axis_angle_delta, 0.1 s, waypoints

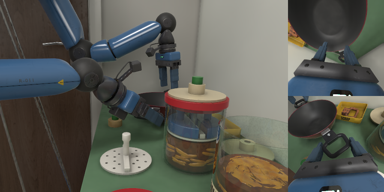R 407 -91 59, 75 34 -57, 41 -91 0, 83. L 550 109 113, 12 0 -99, -29 96 -3, 54. Base. Camera 239 -651 252, 26 94 -23, 96 -26 3

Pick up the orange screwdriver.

right position: 0.3 0.0 0.0; rotation: 0.00 -0.01 1.00 5.2; gripper: 7.4
left position: 1.4 1.8 -0.2; rotation: -0.03 0.06 1.00 9.8
base: 0.1 0.0 0.0
